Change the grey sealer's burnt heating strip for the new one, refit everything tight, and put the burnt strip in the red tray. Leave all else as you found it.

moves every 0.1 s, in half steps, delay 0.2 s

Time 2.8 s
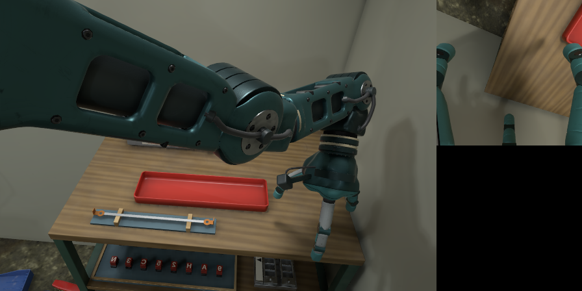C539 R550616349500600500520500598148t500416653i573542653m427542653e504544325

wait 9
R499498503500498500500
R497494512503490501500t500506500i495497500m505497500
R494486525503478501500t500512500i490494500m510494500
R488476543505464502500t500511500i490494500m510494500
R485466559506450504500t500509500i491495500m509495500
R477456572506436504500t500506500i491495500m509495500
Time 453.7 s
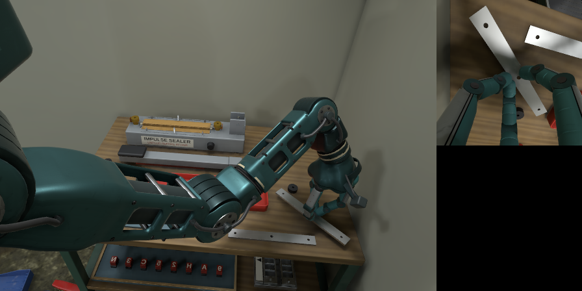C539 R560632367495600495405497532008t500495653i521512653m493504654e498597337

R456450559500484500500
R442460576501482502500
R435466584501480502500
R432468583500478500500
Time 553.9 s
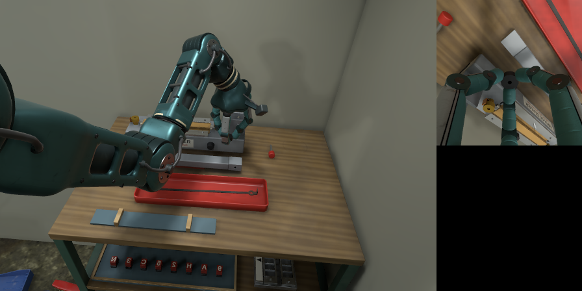C539 R507617415500600500404500473020t500482652i516509652m484509652e470587352

R399496539500498500500
R400502536
R410504534
R430506525499500503500
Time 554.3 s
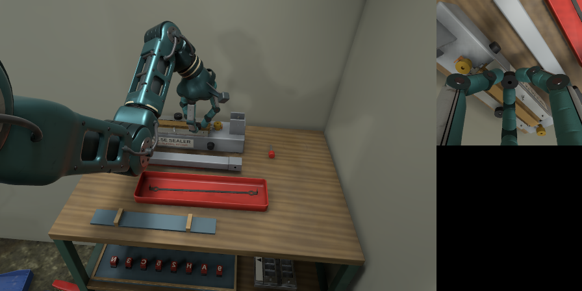C539 R486616423500600500404500472020t500482652i516509652m484509652e460584358

R452506515
R477502508
R495500502
R500500500
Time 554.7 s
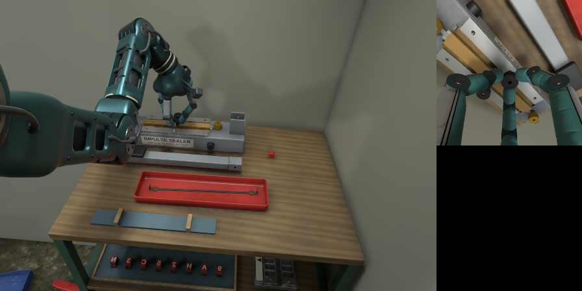C539 R473617428500600500404499472020t500482652i516509652m484509652e452582361

hold
R500502500
R502510499502500499500
R502520499
R502522499
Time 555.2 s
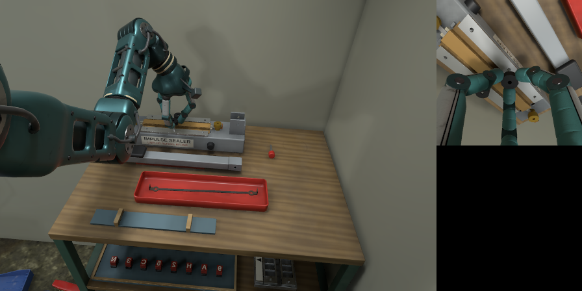C539 R473617428499600500404499472020t500482652i516509652m484509652e452582361

R502518499
R502512499
hold
hold
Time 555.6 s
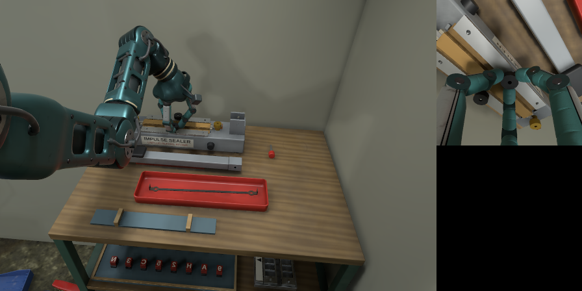C539 R473621428500600501404500472020t500483652i516509652m484509652e452583360

hold
R500500500499500498500t500502499i497499498m504498498
Rt500499500i500500501m501500500
Ri501501500m499500500
Rt500498500i501501500m499501500
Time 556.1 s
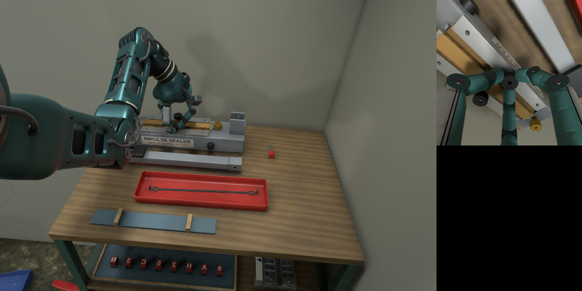C539 R473622428500600500404500472020t500483652i516509652m483510653e452583360

Ri502501500m499501500
Ri501501500
R500494500
R499486498
R500476500
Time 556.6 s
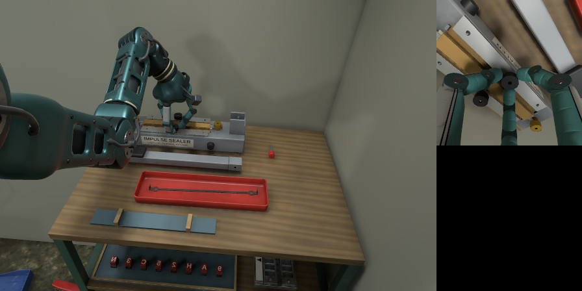C539 R473622428500600500404500472025t500480652i518510652m481511653e452583360

R500474500
R500478500t500499500m499500500
Ri501500500
Rt500498501
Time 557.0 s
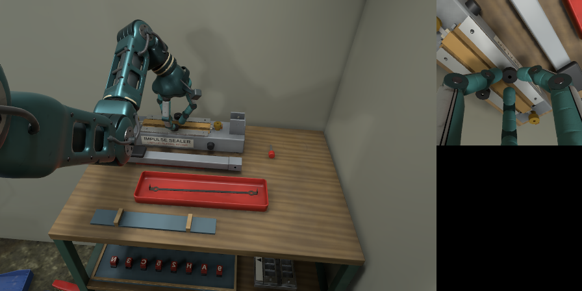C539 R473617428500600500404501472025t500480652i518510652m481511653e452582361

hold
hold
R500500500500482500500t500505500i496498500m505497499
R500500500500464500500
R500500500500458500500t500505500i496498500m505497500
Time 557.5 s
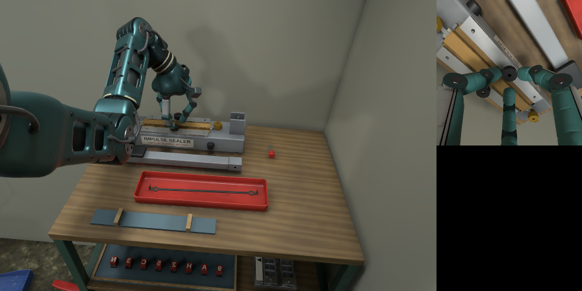C539 R473617428500600500404500471027t500478653i519511652m481511653e452582361

R500502500500458500500t500505500i496497500m504498500
R500502500500460500500t500505500i496498500m504498500
R500502500500462500500t500505500i496497500m505497500
R500500500500464500500t500505500i495497500
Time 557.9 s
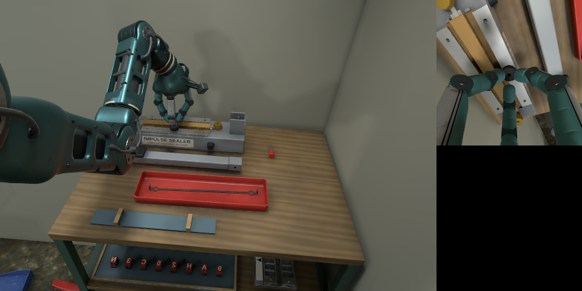C539 R473617428500600500418500443014t500485653i514508653m487508653e453585358

R500500500500466500500t500505500i495497500m505497500
R500500500500468500500t500505500i495497500m505497500
R500500500501470502500t500505500i495497500m505497500
R500500500501472502500t500503499i496498498m504498498
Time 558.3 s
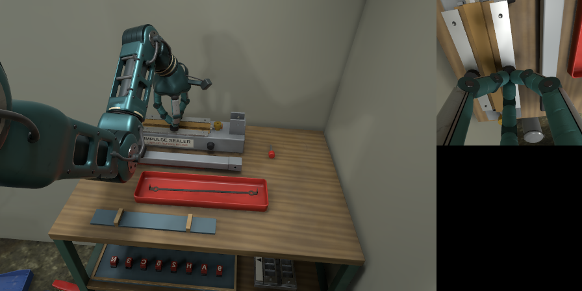C539 R473617428501600500435500424002t500492653i508505653m492505653e454587356

R500500500500474500500t500506497i493496496m506496496
R500500500500478500500t500506497i493496496m507496496
R500504500500484500500
R500522500
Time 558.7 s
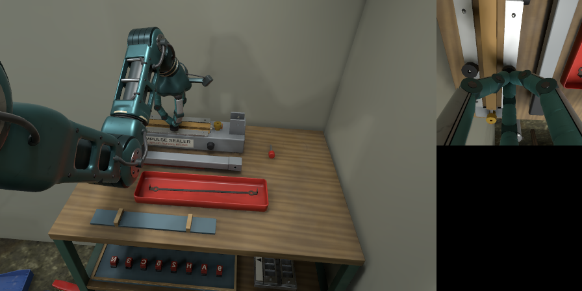C539 R473617428500600500451500413000t500493653i507504653m493504653e455588354

R500536500500506500500
R499530498500550500500
R499530498498594501500t500508496i491495495m509495495
R499530498496618502500
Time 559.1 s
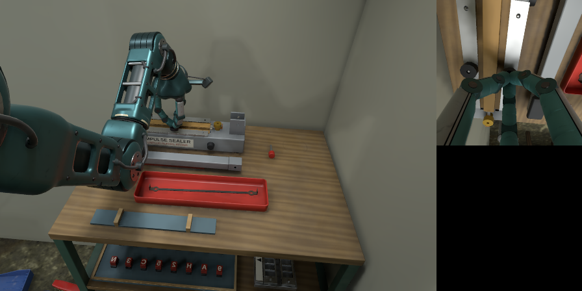C539 R473619428500600502451502413000t500493653i507504653m493504653e456589353

R498530501496626502500
R498528501496626502500
R498526501496618502500
R498508501496576502500
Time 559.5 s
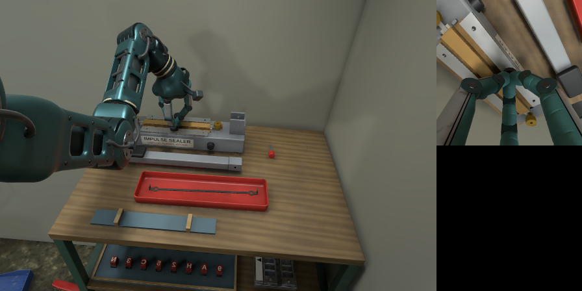C539 R473619428500600502403501477000t500494653i507504653m494504653e452583360

R498492501498524501500
R498488501498458501500
R499488498500406500500
R500494496501382497500
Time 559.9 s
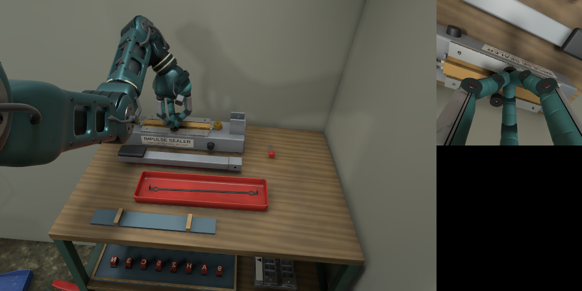C539 R473618429500600500401500516000t500493653i507504653m493504653e452575367

R503498497501378497500
R502500499500378500500
R503504501500386500500
R501520502502426499500
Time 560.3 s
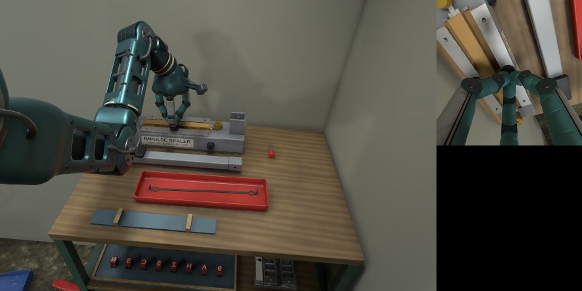C539 R472617428500600500422500438000t500493653i507504653m493504653e453585358

R500536500502478499500t500506498i494496497m506496497
R499530498500544500500
R499530498496596502500t500508496i491495495m509495495
R499530498495620502500t500508496
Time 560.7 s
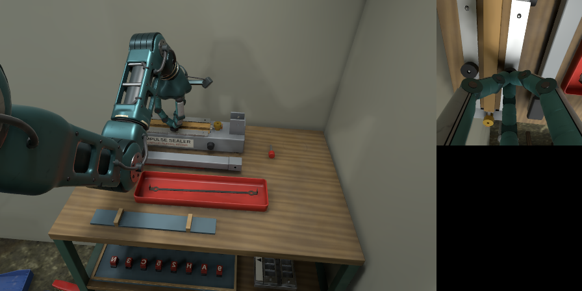C539 R473619429501600502452502413000t500493653i507504653m494504653e456589353

R499530498495626502500
R497530499496626502500
R497526499496618502500
R497508499496578502500
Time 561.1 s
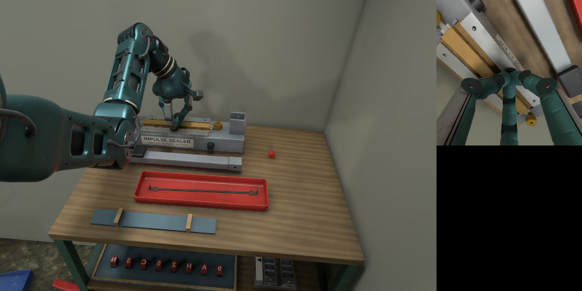C539 R473619428500600502403500477000t500494653i507504653m494504653e452583360

R498492501496524500500
R498488501497458499500
R499490498500408500500m509495495
R499494494500384500500
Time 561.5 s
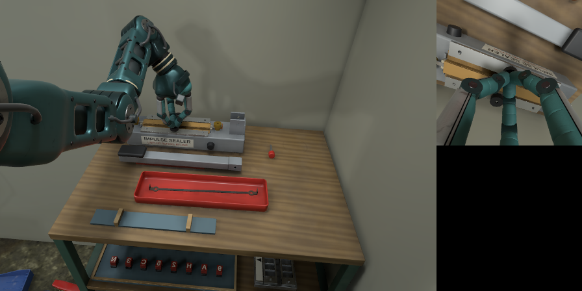C539 R473618429500600500401500515000t500493653i507504653m493504653e452575367

R502496495501378497500
R502500499501376497500
R503506501500384500500
R503520501500428500500
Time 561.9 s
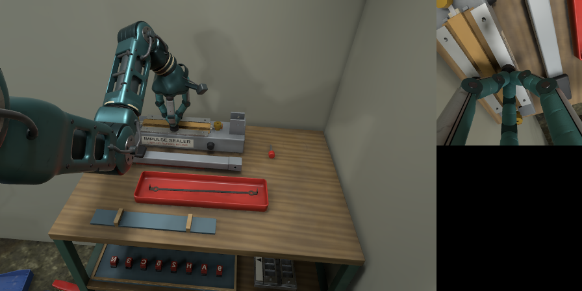C539 R472617428500600500422500438000t500493653i507504653m493504653e453585358

R502536499500480500500t500505498i494496497m506496497
R499530498500544500500
R498530496496594502500t500507496i491495495m509495495
R497530499495620502500t500508496
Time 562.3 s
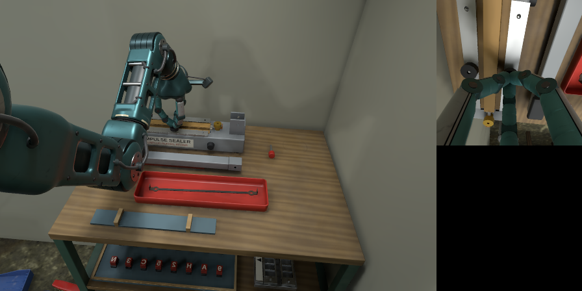C539 R473619429501600502451502413000t500494653i507504653m494504653e456589353

R497530499496626502500
R497528499496628502500
R497526499496620502500
R498508501496578500500
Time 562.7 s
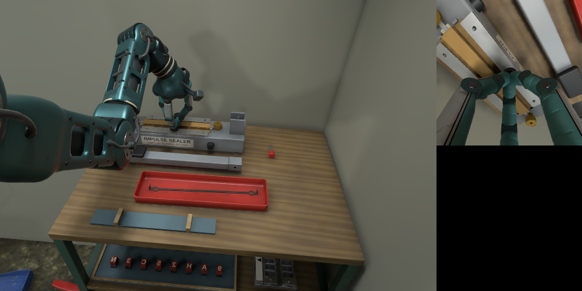C539 R473619428500600502403501476000t500494653i507504652m494504653e452583360

R498492501497524499500
R498488501498458501500
R499490498500408500500
R501494493499384498500
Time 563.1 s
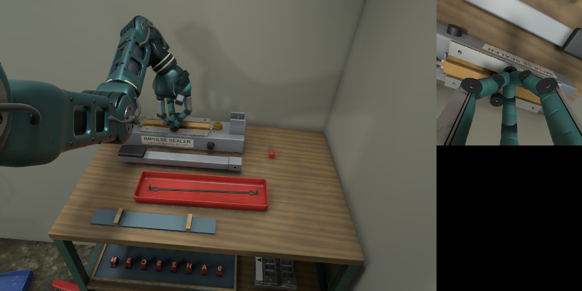C539 R473618429500600501401500516000t500493653i507504653m493504653e452575367

R502496495499378498500
R502500499500376500500
R503506501500386500500
R501522502502428499500
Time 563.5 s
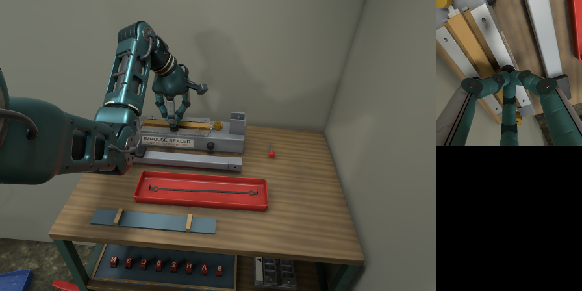C539 R472617428500600500422500437000t500493653i507504653m493504653e453585358

R500534500502480499500t500506498i494496497m506497497
R499530498500544500500
R498530496496594502500t500507496i491495495m509495495
R499530498495620502500
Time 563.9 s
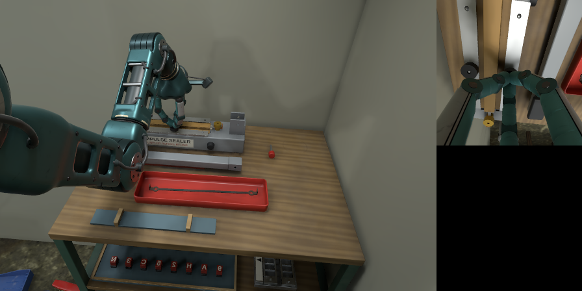C539 R473619429501600502451502413000t500494653i507504653m494504653e456589353

R497530499495626502500
R497528499496628502500i491495496
R497524499496618502500
R498508501496578500500t500508497
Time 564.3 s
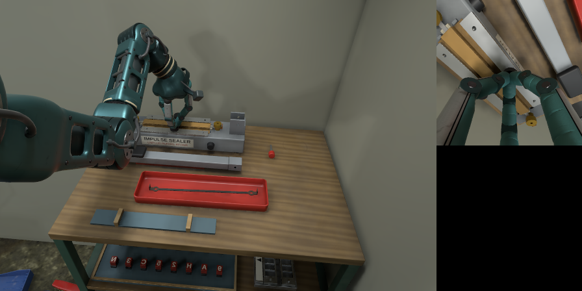C539 R473619428500600502403500476000t500493652i506504652m494504652e452583360

R498490501497524499500
R498488501497458499500
R499490498500408500500m509495495
R499496494500384500500
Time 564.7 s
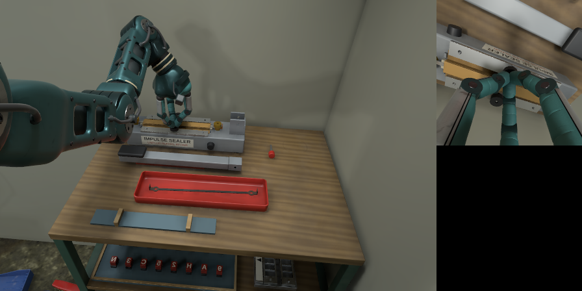C539 R473618429500600501401500516000t500493653i507504653m493504653e452575367

R502498495500378500500
R502500499499376498500
R503500501501386497500
R503500501502426499500
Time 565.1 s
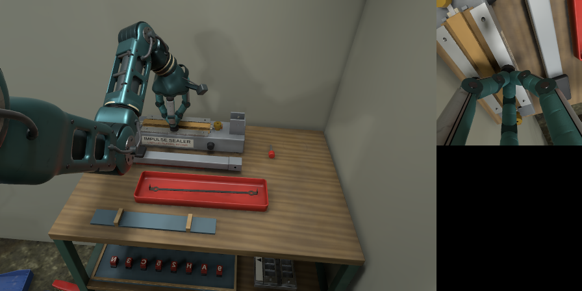C539 R472617428500600500422500437000t500493653i507504653m493504653e453585358

Rt500506498i494496497m506496497
hold
Rt500505497
Ri495497497m505497497
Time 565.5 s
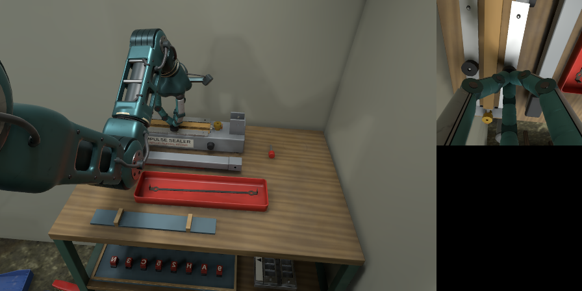C539 R473617428500600501456501410000t500493654i507504654m493504653e456589354

R500502500500500500500
Ri494497496m506496496
R500510500
R500530500m506497497
R499536498500526500500
